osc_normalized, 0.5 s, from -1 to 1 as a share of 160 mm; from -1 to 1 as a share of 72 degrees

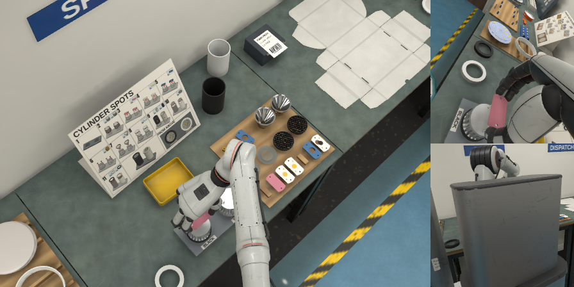R 447 -223 145, 0 1 -100, 29 96 1, 66, tips 22 22 177, 34 109 178, 9 109 178, -15 61 79, -31 60 72. Base. Camera 156 124 1566, 27 -36 -89, -75 -66 4

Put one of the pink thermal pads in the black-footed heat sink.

[0.010, -0.006, -0.176, 0.003, 0.007, 0.007, 0.25, 0.000, 0.000, 0.000, 0.000, 0.000, 0.000, 0.000, 0.000, 0.000, 0.000, 0.000, 0.000, 0.000, 0.000, 0.000, 0.000, 0.000, 0.000]
